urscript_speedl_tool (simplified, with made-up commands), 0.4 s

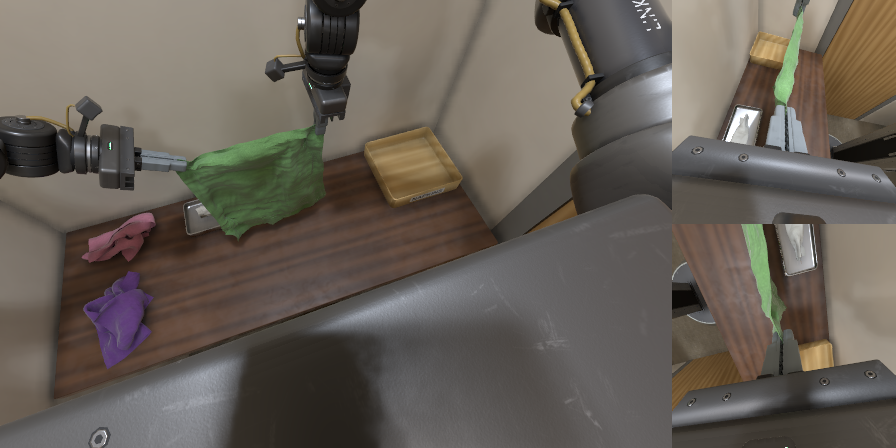R -34 452 461, -13 99 6, -33 -10 94, 2. L -306 457 369, 81 53 27, 32 0 -95, 2. Base. Camera 819, 0 89 46, 100 0 0

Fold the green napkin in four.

right: speedl(in_tool([0.000, 0.001, -0.001, -0.01, -0.01, 0.00]), a=5)
right: rq_move(249)
left: speedl(in_tool([0.000, 0.000, 0.001, 0.01, 0.01, 0.00]), a=5)
left: rq_move(248)
set_base([0.000, 0.000, 0.000])
